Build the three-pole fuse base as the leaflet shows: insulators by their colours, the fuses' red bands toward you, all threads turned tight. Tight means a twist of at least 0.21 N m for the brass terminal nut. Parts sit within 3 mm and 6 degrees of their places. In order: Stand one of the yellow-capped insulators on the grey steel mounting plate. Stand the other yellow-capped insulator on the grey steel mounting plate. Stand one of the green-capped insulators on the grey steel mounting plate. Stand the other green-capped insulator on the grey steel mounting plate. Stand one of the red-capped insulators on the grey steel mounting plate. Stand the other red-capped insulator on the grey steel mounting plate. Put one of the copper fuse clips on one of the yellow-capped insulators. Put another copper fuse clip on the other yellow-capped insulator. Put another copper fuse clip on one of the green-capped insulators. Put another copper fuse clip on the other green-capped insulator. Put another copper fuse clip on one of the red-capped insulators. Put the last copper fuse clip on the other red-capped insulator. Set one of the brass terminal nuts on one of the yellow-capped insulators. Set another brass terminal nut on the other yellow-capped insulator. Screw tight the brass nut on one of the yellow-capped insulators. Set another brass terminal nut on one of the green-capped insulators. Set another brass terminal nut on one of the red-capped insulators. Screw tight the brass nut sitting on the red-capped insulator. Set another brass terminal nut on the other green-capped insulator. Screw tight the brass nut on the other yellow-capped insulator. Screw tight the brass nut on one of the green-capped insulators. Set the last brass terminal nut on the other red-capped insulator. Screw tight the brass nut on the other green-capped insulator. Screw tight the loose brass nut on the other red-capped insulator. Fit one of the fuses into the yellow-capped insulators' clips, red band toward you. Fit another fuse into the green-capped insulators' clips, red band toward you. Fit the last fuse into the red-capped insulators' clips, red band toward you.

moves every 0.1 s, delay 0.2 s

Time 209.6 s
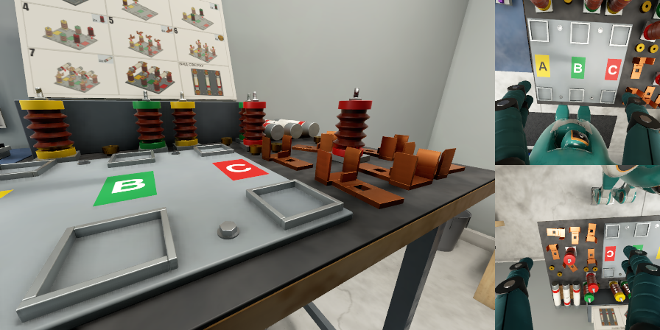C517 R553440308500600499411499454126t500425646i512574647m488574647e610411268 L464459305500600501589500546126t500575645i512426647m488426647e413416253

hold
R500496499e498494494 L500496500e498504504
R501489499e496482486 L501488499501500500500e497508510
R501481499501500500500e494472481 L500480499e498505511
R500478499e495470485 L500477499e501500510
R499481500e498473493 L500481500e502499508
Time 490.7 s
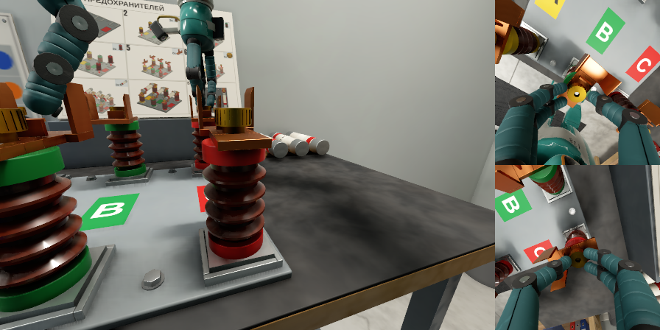C517 R480497348500600500513500599016t500484644i512516646m488517646e551448329 L464496279500600500566500575029t500524646i512477647m488478647e398428245

R500501501500559500500m500495499
R500501501500555500500m500497499
R500501501500532500500t500501500i500499500m500499500
R500500500500505500500t500499500i500501500m500502500
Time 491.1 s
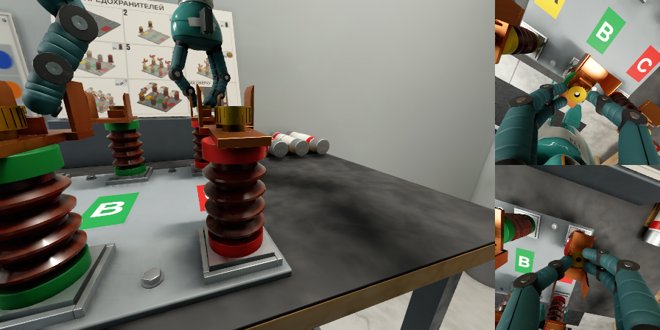C517 R479497348500600500585500552013t500485644i512515646m488515646e551446329 L464496279500600500566500575029t500524646i512477647m488478647e398428245

R500498499500475500500t500497500i500503500m500503500
R500496499500452500500t500496500i500505500m500504500
R501496500500443499500t500495500i500505500m500505500
R501499500500441499500t500495500i500505500
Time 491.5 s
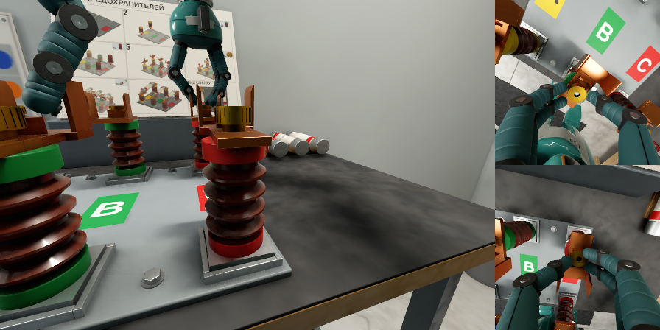C517 R479496348500600500581500559016t500483644i512516646m488517646e551446329 L464496279500600500566500575029t500524646i512477647m488478647e398428245

R501500500499441499500t500496501e501501500
R500501500499441499500t500502501i500497501m500496500
R500503500500441500500t500503501i500497501
R501507500500445500500t500504500i500496500
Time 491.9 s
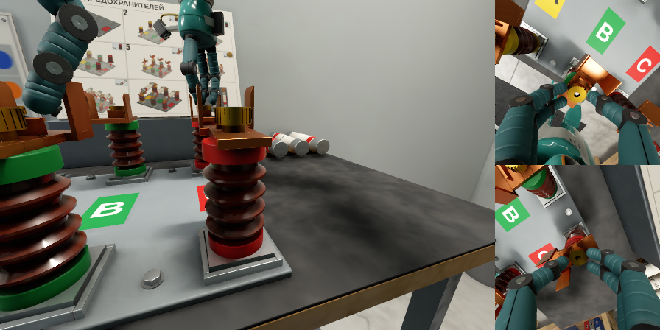C517 R480496348500600500505500600026t500478645i512521646m488521646e551447329 L464496279500600500566500575029t500524646i512477647m488478647e398428245

R501504501500467500500t500501500i500499500m500501500
R500501500500495500500t500504499i500497499m500498500
R499501500500525500500t500506498i500496499m500497499
R499501500500548500500m500496499
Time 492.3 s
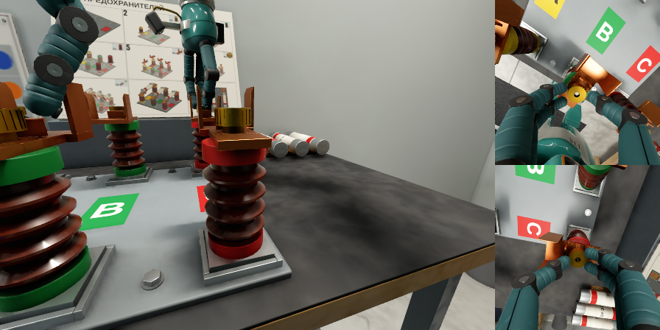C517 R480498348499600500447500585020t500481645i512518647m488518646e552450330 L464496279500600500566500575029t500524646i512477647m488478647e398428245

R499500500500557501500i500497499e500494499
R499500500500558501500
R499500501500559500500
R499501501500560500500m500497499
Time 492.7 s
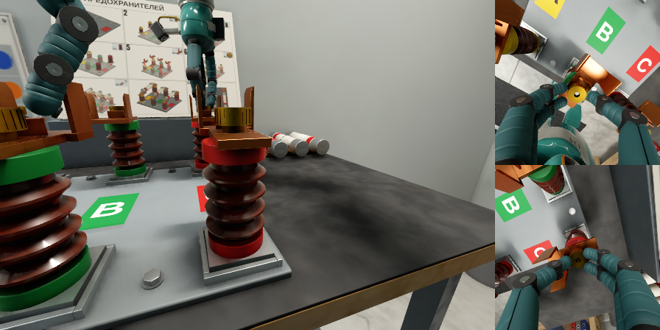C517 R480497348499600500513500599016t500483645i512516646m488516646e551448329 L464496279500600500566500575029t500524646i512477647m488478647e398428245

R500502501501560500500i500498500
R500502501501555501500e501494499
R500501500500533501500t500499500i500501500m500499500
R500500500500505500500t500495501i500505500m500504500
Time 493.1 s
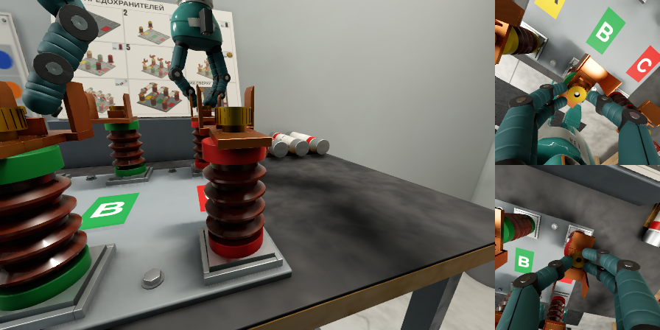C517 R479497348500600500585500552013t500485644i512515646m488516646e551447329 L464496279500600500566500575029t500524646i512477647m488478647e398428245

R500498499500474499500t500491502i500508501m500506501
R500496499499452499500t500491502m500507501
R501497500499443499500t500495501
R501499500500441500500
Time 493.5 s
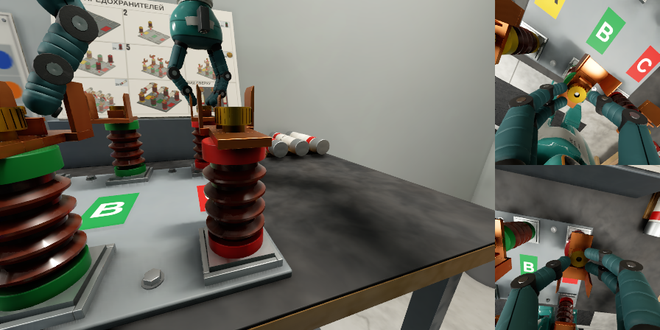C517 R479497348500600500580500559023t500480645i512519646m488519646e551446329 L464496279500600500566500575029t500524646i512477647m488478647e398428245

R501500500500440500500m500501500
R501500500500441499500t500505500i500496500m500496500
R500503500500441499500i500495500m500495500e499504501
R500506500499445499500t500505500
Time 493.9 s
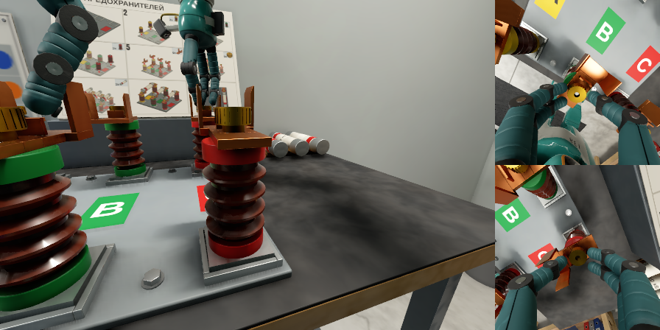C517 R480496348500600500505500600029t500477646i512522647m488523647e551448329 L464496279500600500566500575029t500524646i512477647m488478647e398428245

R501505500499468500500t500504500i500495500m500495500
R500502500500495500500t500503499i500499500m500498500
R500501500501525500500t500506498i500497499m500497499
R499501500500548500500e500496499
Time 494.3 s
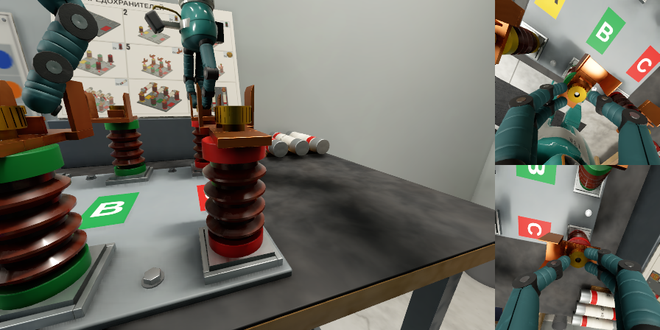C517 R480497348500600500447500585019t500481646i512517647m488517647e551450330 L464496279500600500566500575029t500524646i512477647m488478647e398428245

R499501501500558501500t500507498i500496499m500496499
R499500501501559501500t500506498m500496499
R499500501501560501500i500496499
R499501501500560500500e501494498
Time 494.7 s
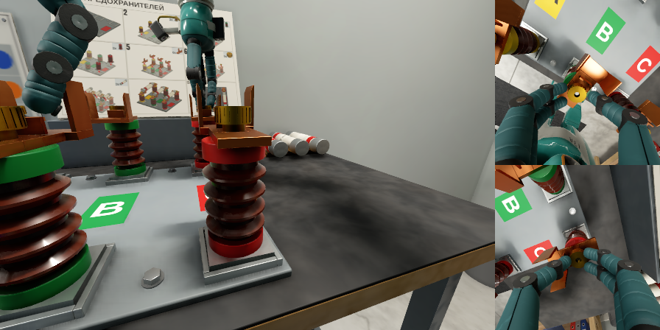C517 R480497348500600500513500599017t500482645i512516646m488517646e551448330 L464496279500600500566500575029t500524646i512477647m488478647e398428245

R500502501500559500500
R500502500500555500500
R500502500500533501500t500498501i500502500m500499500
R499501500500506500500t500492502i500506501m500504500
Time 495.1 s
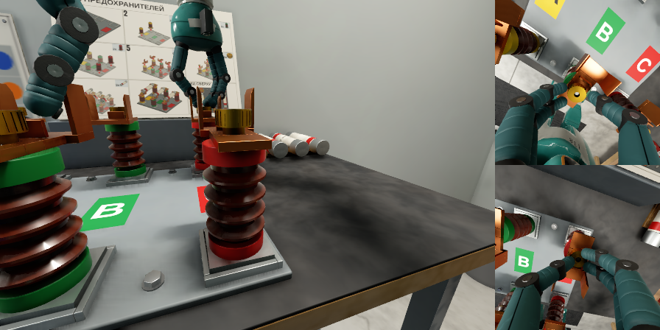C517 R480497348500600500585500553009t500488643i512513646m488515646e551447329 L464497279500600500566500575029t500524646i512477647m488478647e398428245

R500499500500481500500t500489503i500508501m500507501
R500496499500463500500t500488502m500508501
R500496499500456499500t500493501m500505501
R500499500500455499500t500497500m500502500
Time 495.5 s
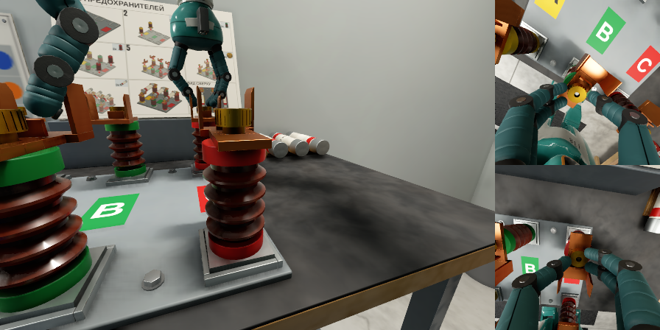C517 R480497348500600500584500554021t500481645i512519646m488519646e551447329 L464496279500600500566500575029t500524646i512477647m488478647e398428245

R501500500499456500500i500501500
R501500500499455500500t500505500i500496500m500495500e502499500
R500503500500455499500i500495500
R500506500500459499500t500505500i500495500m500495500
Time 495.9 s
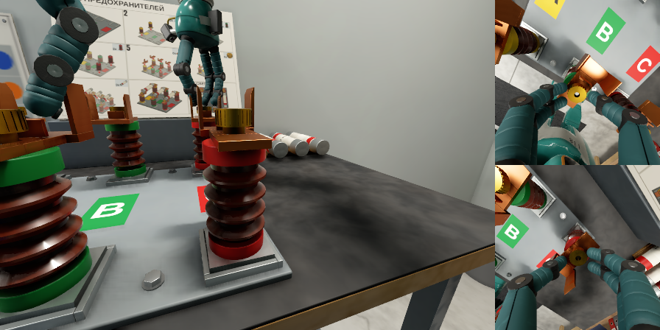C517 R480496348500600500532500595029t500476646i512522647m488522647e551448329 L464496279500600500566500575029t500524646i512477647m488478647e398428245

R500504500500476500500t500501500i500499500m500499500
R500502500500498500500t500504499i500497499m500496499
R500501500500525500500t500506498i500496499m500495499
R500501500500547500500
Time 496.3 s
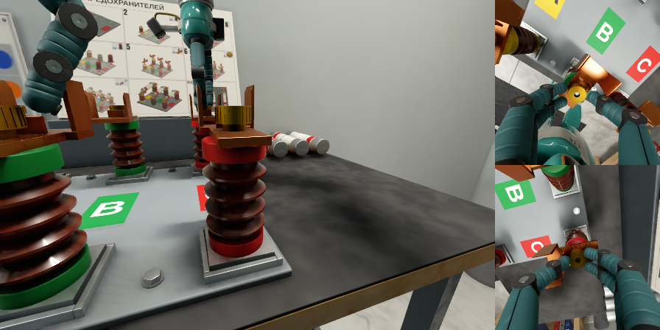C517 R480497348500600500486500599020t500481646i512517647m488518647e551448329 L464496279500600500566500575029t500524646i512477647m488478647e398428245

R500501500500556501500
R499501500500554501500
R499501500500534500500t500499500i500501500m500499500
R500501500500512500500t500497501i500502500m500502500
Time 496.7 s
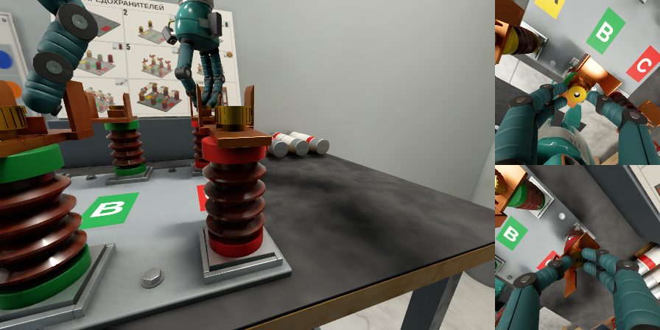C517 R480497348499600500551500586013t500485644i512514646m488516647e551448329 L464496279500600500566500575029t500524646i512477647m488478647e398428245

R500500500t500495501i500504500m500504500
Rt500494501i500505500m500505500
Rt500494500i500505500m500505500
Rt500496500i500504500m500504500
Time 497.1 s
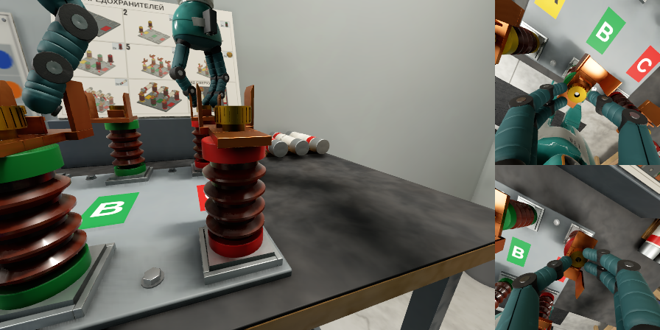C517 R480497348500600500567500574018t500482645i512516646m488518647e551447329 L464496279500600500566500575029t500524646i512477647m488478647e398428245

Ri500503500
Rt500499501i500502501
Rt500499501i500502501
hold
R500501500t500505500i500495500m500495500 L500501500500503500500t500495500i500505500m500505500
R500505500500501500500 L501504500500508500500
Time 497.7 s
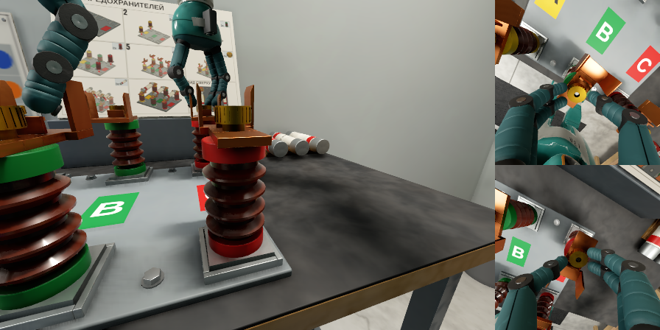C517 R479497348500600500567500574028t500477646i512522647m488522647e551447329 L464496279500600500566500575029t500524646i512477647m488478647e398428245

R500506500500502499500t500505500m500495500 L501505501500508500500t500495500m500505500
Ri500495500m500495500 L500502501500505500500t500495500i500505500m500505500
R500501500500501500500t500506498i500496499m500496499 L500500500500503500500t500500499i500502500m500501500
R500501500500502500500t500518492i500487495m500487495 L500500500t500489496i500508497m500509497
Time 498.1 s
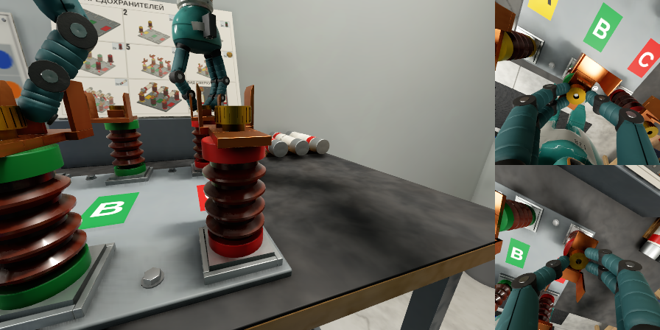C517 R479498348500600500568500573021t500480646i512518647m488519647e551448329 L465497279500600500573500569021t500520646i512481647m488481647e398429246

R500501500500502500500t500528485i500479490m500479490 L500500500500502500500t500478489i500516493m500518492
R500500500500502500500t500530483i500477489m500477489 Lt500477490i500516493
R500500500500508500500m500477490 L500500500500508500500i500516494m500518493
R500499500500520501500e501494499 L500499500500520500500
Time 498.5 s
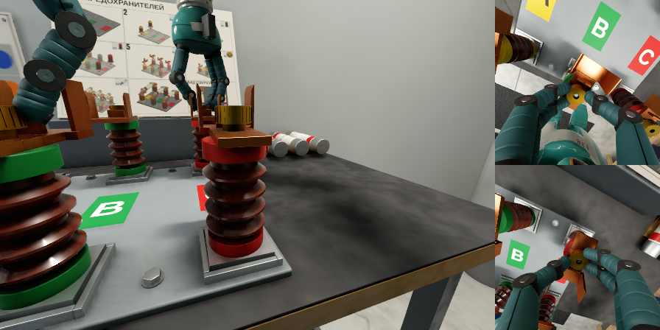C517 R479499348500600500570500571016t500483645i512516646m488517646e551448329 L465497279500600500575500566017t500518645i512484646m488483646e398430246

R500499500500527501500t500529485 L500499500500527500500
R500499501500528500500m500477490 L500499500500528500500e498504501
R500499501500524500500 L500499500500524500500
R500499500500518500500 L500499500500518500500
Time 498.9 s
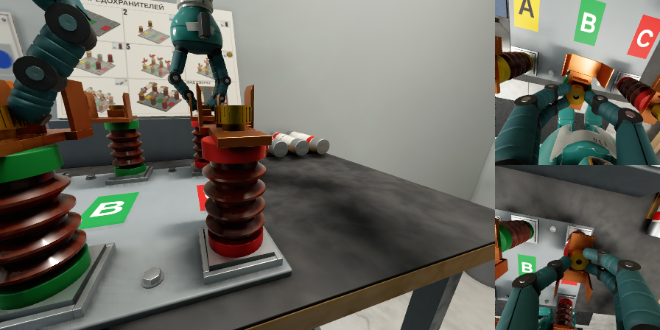C517 R479499348500600500588500547016t500483644i512516646m488517646e551446329 L465497279500600500591500541017t500517645i512484646m488483646e398432246

R500499500500513501500 L500499500500513500500
R500499500500510501500 L500499500500509500500
R500499500500507500500 L500499500500507500500t500477489i500516493m500519492
R500499500500505500500 L500499500500505500500t500475487i500519492m500521491
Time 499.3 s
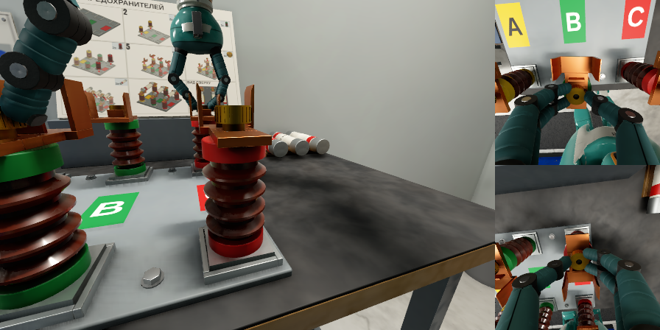C517 R479499348500600500597500523016t500483644i512516646m488517646e551446329 L465497279500600500599500517017t500517645i512484646m488483646e397433247

Lt500472486i500521491m500523490
L500499500500501500500t500471484i500522490m500524489
R500499500500501500500
hold
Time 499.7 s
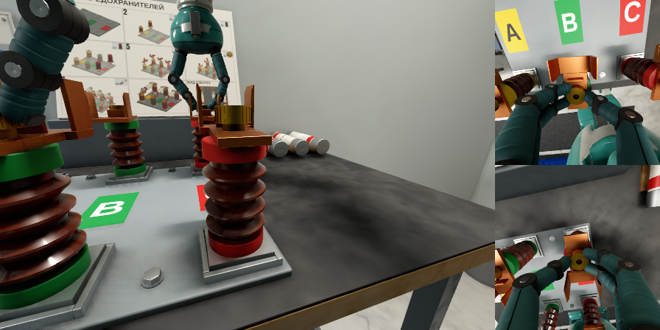C517 R479499348500600500598500518016t500483644i512516646m488517646e551446329 L465497279500600500599500511016t500517645i512484646m488483646e397434247

hold
hold
hold
R500498500
L500498499
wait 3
R500497499t500515494i500489496m500488496 L500498500t500485494i500512496m500513496
Rt500500499i500499500m500499500 L500497500t500501500i500501500m500501500
R500497500t500499500i500501500m500501500 Lt500501500i500499500m500499500
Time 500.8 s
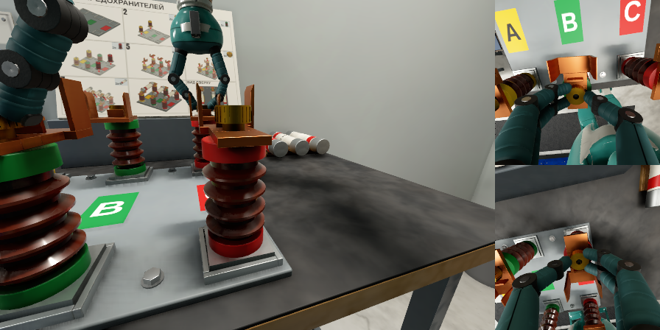C517 R479499348500600499598500517016t500483644i512516646m488517646e551446329 L465497279500600500599500511016t500517645i512484646m488483646e397434247

Rt500498500i500502500m500503500 Lt500502500i500497500m500497500
Rt500498500i500503500m500503500 Lt500502499i500496499m500497499
hold
Li500498500
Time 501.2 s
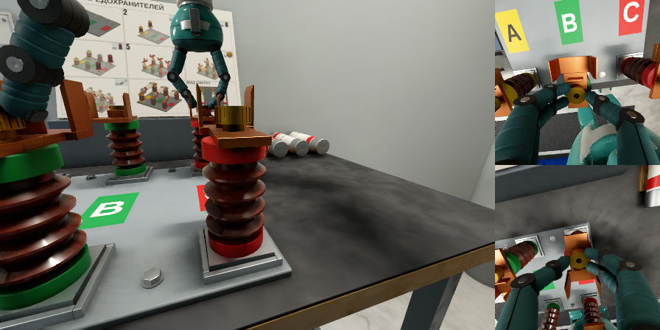C517 R479498348500600500599500517021t500481645i512518646m488520647e551446329 L465497279500600500599500511022t500520645i512482646m488480647e397433247

Ri500501499 Lt500501500i500498500m500499500
Lt500502501i500498501
Rt500498500i500501500m500501500
Ri500502501
hold
L500501500t500501500
R500501500t500499500
hold
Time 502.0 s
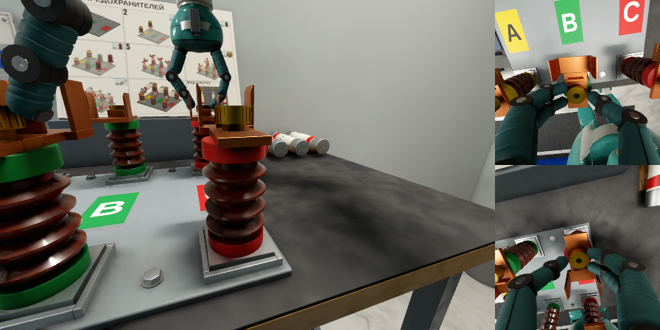C517 R479498348500600500599500517027t500477645i512522646m488522647e551446329 L465497279500600500599500511028t500523645i512478647m488478646e397433247

hold
hold
L500495500500476500500e501491496
L500491501500451500500e503483493
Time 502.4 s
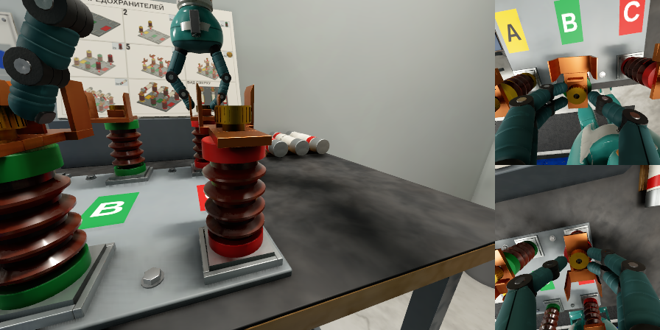C517 R479498348500600500599500517028t500477645i512522647m488522647e551446329 L465497279500600500599500511028t500524645i512478647m488478646e397434247

L500493501500442500500e504482492
L499498500500441500500e504485493
L499500500500442501500
L499499501500441501500
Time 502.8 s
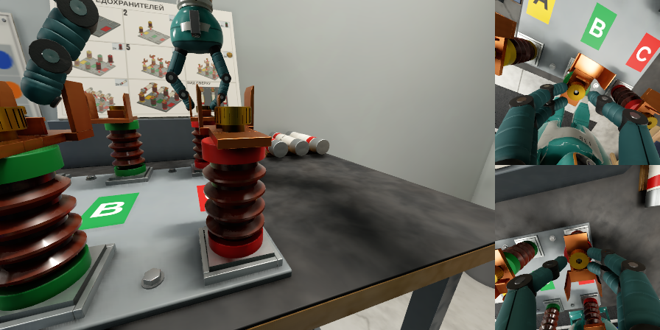C517 R479498348500600499599500517028t500477645i512522647m488522647e551446329 L465495279500600500570500572028t500524645i512478647m488478646e398428245

L500500500500441500500e506486494
L500500500500442500500
L499500500500441501500
L499500500500441501500e508484494
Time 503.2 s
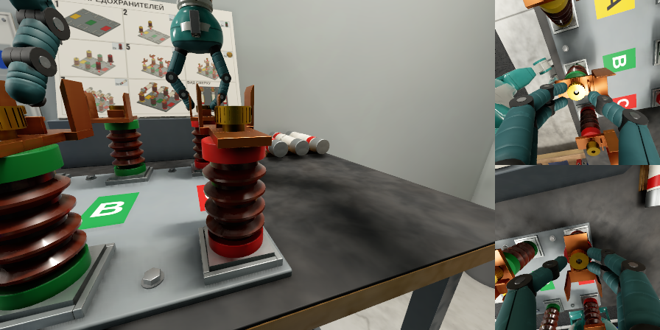C517 R479498348500600500599500517028t500477645i512522647m488522647e551446329 L464494279500600500489500599028t500524645i512478647m488478646e400422242

L500500499500442501500
L500500499500442500500t500496500i500504500m500503500
L500504499500441500500i500505500m500504500e510485494
R500500500 L499506500500445501500t500496500i500505500e512485495
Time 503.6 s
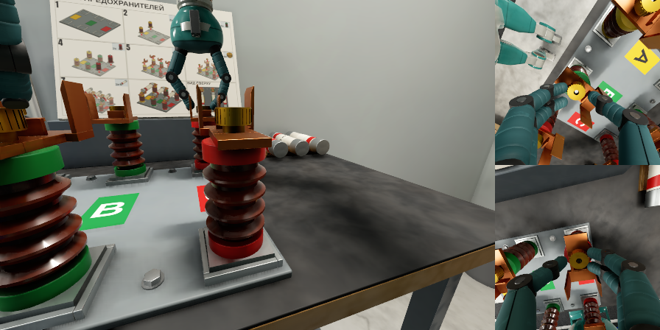C517 R479498348500600500599500517028t500477645i512522647m488522647e551446329 L464495279500600500416500554028t500524645i512478647m488478646e404416240

L500504500500468501500t500496500i500505500m500504500
L500501500500495500500t500499500i500501500m500500501
L500500500500523499500t500496499i500503499m500502500
L500501500500543499500t500492497i500505498m500505498
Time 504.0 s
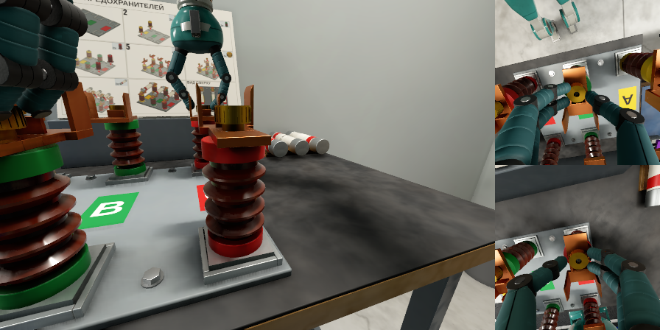C517 R479498348500600500599500517028t500477645i512522647m488522647e551446329 L464496279500600500400500496020t500520645i512483647m488482646e408410238

R500500500 L500501501500552500500t500491496i500507497m500506497
L500500501500553500500t500491497i500509497m500506498e493513506
L500500501500554499500t500495498i500506498m500503499
L500502500500554500500t500499500i500503499m500501500
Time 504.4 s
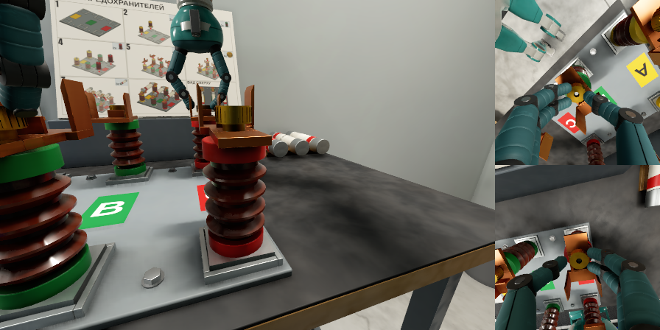C517 R479498348500600500599500517028t500477645i512522647m488522647e551446329 L464496279500600500417500556015t500516644i512484646m488485645e404415240

L499503500500554500500t500501501i500502500e494513506
L500503501500554500500t500500501i500503500m500501500
L501502501500554499500t500500501
L500503500500553499500t500499500i500504499m500503499e495515506
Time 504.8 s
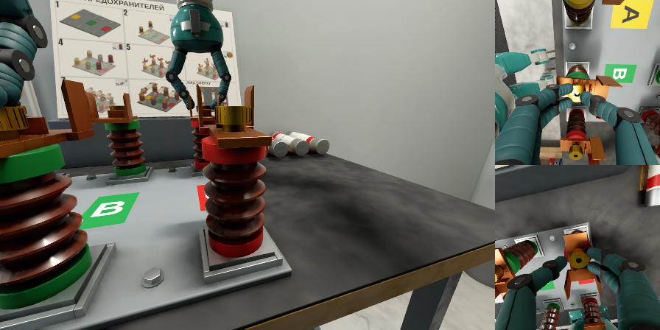C517 R479498348500600500599500517028t500477645i512522647m488522647e551446329 L464496279500600500483500599009t500512642i512486645m488485645e401421242

L500503501500554500500t500498499i500505498m500503499
L501503501500550500500t500497499
L500502500500531500500t500501501i500501500m500501500
L500501501500512500500t500507502i500496500m500496501
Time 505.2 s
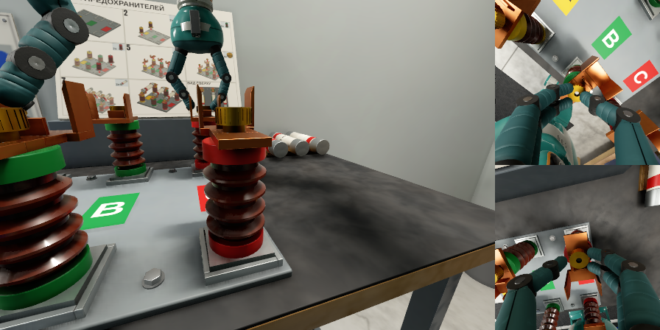C517 R479498348500600500599500517028t500477645i512522647m488522647e551446329 L464496279500600500559500581008t500512642i512486646m488486645e399427244

Lt500511503i500492501m500492501
L500501501t500512503i500491501m500491501
Lt500509502m500492501
Lt500504500i500497500m500497500
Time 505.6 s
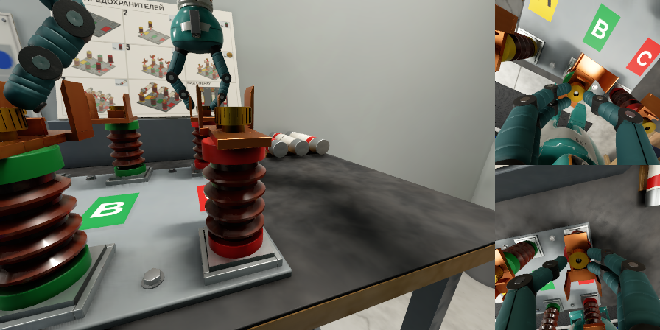C517 R479498348500600500599500517028t500477645i512522647m488522647e551446329 L465496279500600500573500568020t500518645i512481646m488482646e398429245

Lt500501500
hold
R500500500500497500500 Lt500496500i500504500m500504500
R500500500500482500500 L499503500t500495500e501498499
R500500500500466500500t500503501i500496500m500495500 L499505500t500495500i500504500m500504500
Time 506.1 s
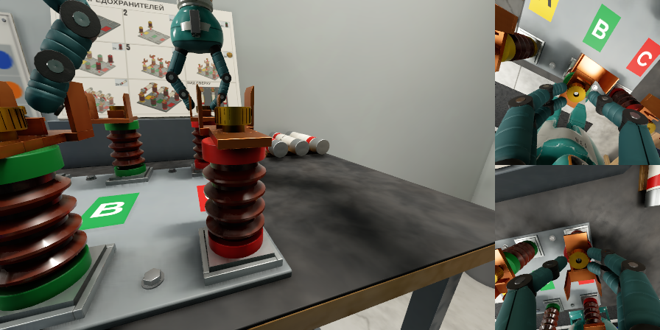C517 R479498348500600500599500517028t500477645i512522647m488522647e551446329 L465496279500600500573500568030t500524645i512477646m488477646e398429245

R501501499500459500500t500504501i500495500m500494500 Lt500495500i500505500m500504500
R501501499500460499500i500495500 L500502500500501500500t500500499m500504500
R500501500500476499500t500505500i500495500m500500499 Lt500501500i500504500m500499500
Rt500502500i500499500m500498500 L500501500499502500500t500499500i500499500m500501500
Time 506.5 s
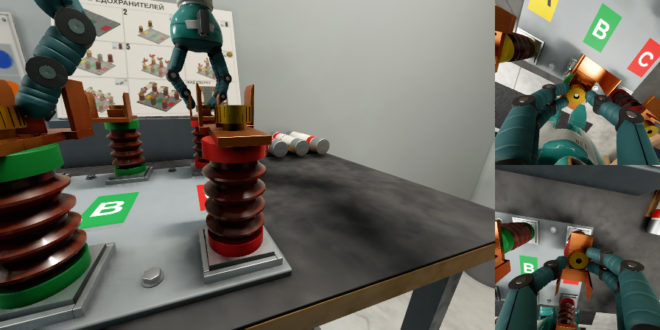C517 R479498348500600500583500556024t500478646i512520647m488520647e551447329 L464497279500600500573500568021t500520646i512481646m488480646e398428245

Rt500513495i500491497m500490497 Lt500487496i500507497m500509497
R500501500500502500500t500523488i500482492m500480492 L500500500500504500500t500476490i500515494m500518494
Rt500531482i500475488m500474488 L500500500500514500500t500477489i500516493m500518493
R500500500500504500500t500530483 L500500499500524500500i500516494
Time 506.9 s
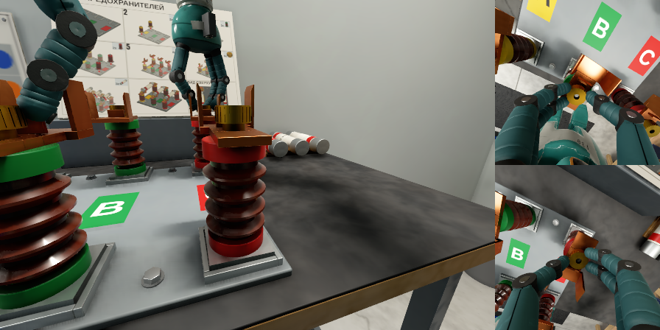C517 R480498348501600500569500572020t500480646i512518647m488518647e551447329 L464497279500600499574500567020t500519646i512483646m488481647e398429246

R500500500500514501500t500530484 L500499499500528500500t500476488i500518493m500519492
R500500501500525501500i500477490 L500499499500526499500t500473486i500520492m500522491
R500500500500528500500 L500499499500521499500t500470484i500522490m500524490e499502500
R500500499500526500500t500524488i500485494m500478491 L500499499500516500500
